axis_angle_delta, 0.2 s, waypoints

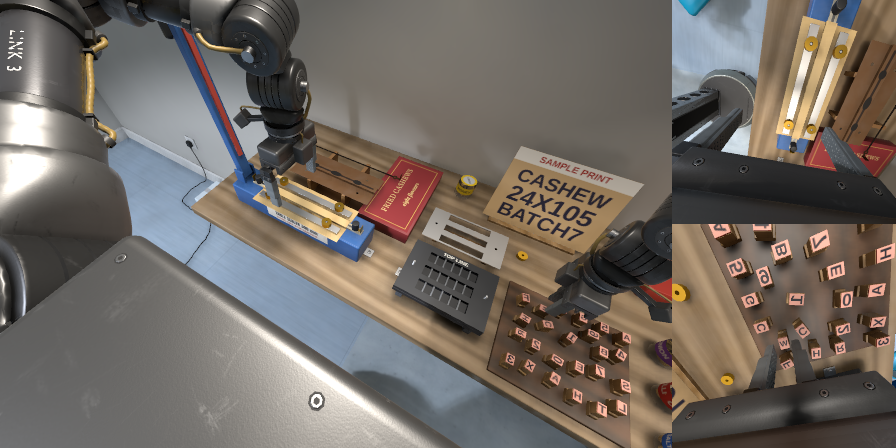R 533 -244 60, 0 0 -100, -100 10 0, 22. L 431 331 208, 0 0 -100, 100 -2 0, 110. Base. Camera 115 39 620, 52 31 -80, 51 -86 0

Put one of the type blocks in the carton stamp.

right position: 0.2 0.1 -1.2; rotation: 0.15 -0.35 -0.92 0.5
left position: 0.0 -0.1 0.1
base: 0.0 0.0 0.0
